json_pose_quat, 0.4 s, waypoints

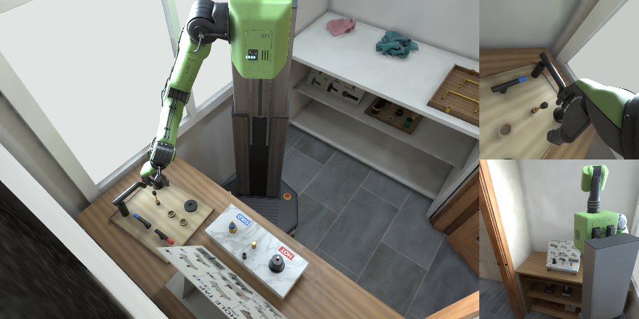R 327 -376 123, -5 18 -98, -16 -97 -17, 56, tips 15 11 124, 24 82 125, 6 82 125, -10 40 66. Camera 989 46 1160, -61 -9 -79, -10 99 -3
{"arm": {"position": [0.327, -0.376, 0.123], "rotation": [0.088, -0.992, 0.078, 0.033], "gripper": 0.056, "thumb": [0.015, 0.011, 0.124], "index": [0.024, 0.082, 0.125], "middle": [0.006, 0.082, 0.125], "ring": [-0.010, 0.040, 0.066]}}

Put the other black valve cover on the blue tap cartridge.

{"arm": {"position": [0.267, -0.425, 0.087], "rotation": [0.058, -0.990, 0.014, 0.132], "index": [0.024, 0.082, 0.126], "middle": [0.007, 0.082, 0.125], "ring": [-0.010, 0.040, 0.067]}}
